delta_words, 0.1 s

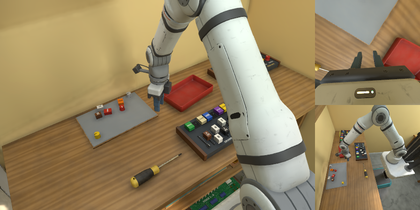R -29 617 702, -4 100 2, 34 -1 94, 33. Base. Camera 1541, -4 66 75, 100 6 0

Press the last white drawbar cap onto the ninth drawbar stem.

R left 62 up 1 away 13 cw 12 tipleft 1 B500500500
